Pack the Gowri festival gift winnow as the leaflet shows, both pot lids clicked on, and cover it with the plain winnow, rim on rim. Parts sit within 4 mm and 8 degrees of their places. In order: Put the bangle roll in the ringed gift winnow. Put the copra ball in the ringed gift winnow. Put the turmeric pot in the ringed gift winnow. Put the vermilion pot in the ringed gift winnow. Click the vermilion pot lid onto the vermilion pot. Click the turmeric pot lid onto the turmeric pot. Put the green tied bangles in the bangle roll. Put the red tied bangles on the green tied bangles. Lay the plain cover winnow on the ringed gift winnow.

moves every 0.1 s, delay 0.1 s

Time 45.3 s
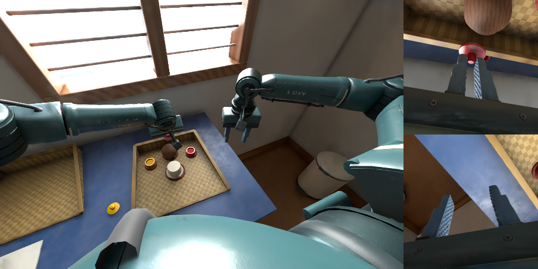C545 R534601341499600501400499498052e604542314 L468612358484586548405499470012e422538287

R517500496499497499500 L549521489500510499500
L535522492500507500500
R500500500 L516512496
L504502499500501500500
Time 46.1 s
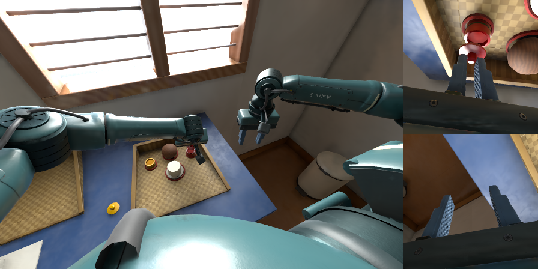C545 R543601338500600500400500492052e611541307 L489620354491586550401499484012e434543290

L497510497
L499510499
L500509500
L500508500
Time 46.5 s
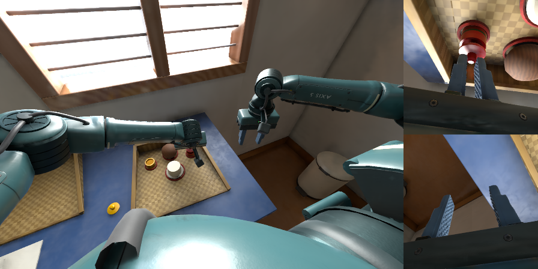C545 R543601338500600500400500492052e611541307 L488623353491586550401499484012e434545290

L500508500
L500510500
hold
L499507500
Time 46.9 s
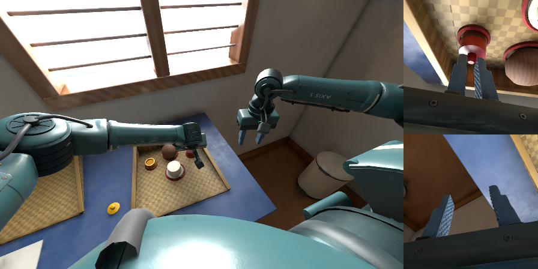C545 R543601338500600500400500492052e611542307 L488625353491586551401499484013e434547290

L499500499
L499494499
L500493500
hold
